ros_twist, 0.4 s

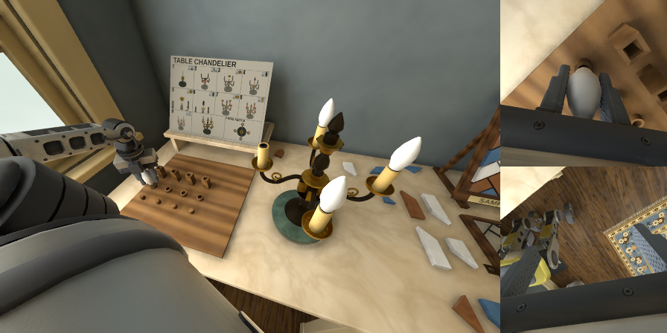R 250 -390 441, 0 0 -100, 0 -100 0, 110. L 216 588 52, 1 0 -100, 82 -57 0, 33. Base. Head 36 44. Camera 106 49 510, 58 43 -69, 59 -80 0

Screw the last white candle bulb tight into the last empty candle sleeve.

right_twist: {linear: {x: 0.000, y: 0.000, z: 0.000}, angular: {x: 0.00, y: 0.00, z: 0.00}}
right_gripper: {position: 0.110}
left_twist: {linear: {x: 0.024, y: -0.051, z: 0.111}, angular: {x: -0.01, y: 0.01, z: 0.04}}
left_gripper: {position: 0.028}
cmd_vel: {linear: {x: 0.000, y: 0.000}, angular: {z: 0.000}}
head: {pan: 0.00, tilt: 0.00}
